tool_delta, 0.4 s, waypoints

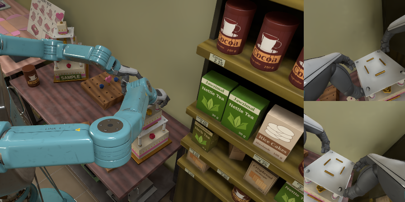R 27 731 745, -15 97 20, 82 1 58, 68, tips 12 6 125, 20 88 126, 4 89 125. L -55 734 845, 19 96 -22, -69 -3 -72, 68, tips 12 -6 124, 22 -89 125, 7 -88 125. Base. Camera 1007, 2 68 73, 100 -3 0

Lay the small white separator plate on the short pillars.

R490500485500500499510t502493500i501506500m500506500 L491499484500500501505t503504500i501498500m500496500 B500500500
